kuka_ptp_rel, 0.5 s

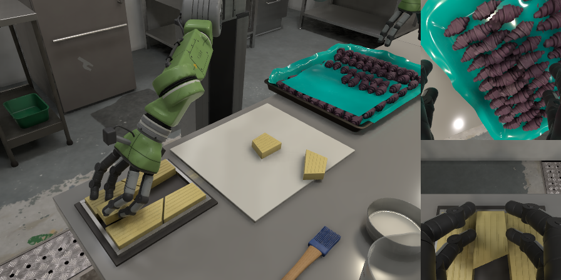R joints 50 1 43 46 128 70 -59, 365 -713 60, -3 -68 -73, -100 3 1, 32, tips 18 -24 147, 18 24 147, -18 25 147, -18 -26 147. L joints 23 -14 54 79 114 158 148, 442 338 137, 4 -3 -100, -52 -86 0, 126, tips 18 74 147, 18 -74 147, -18 -74 147, -18 74 147. Torso joints 810. Base. Camera 827 -881 546, -59 54 -60, 67 74 1

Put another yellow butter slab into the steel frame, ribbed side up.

R: PTP_REL {A1 0.00, A2 1.29, A3 -1.47, A4 -1.06, A5 -0.54, A6 -1.23, A7 1.22}
R: GRIP(32.3)
R: SET_middle({middle_x 0.0, middle_y -1.0, middle_z -0.1})
R: SET_ring({ring_x 0.0, ring_y 1.1, ring_z -0.1})
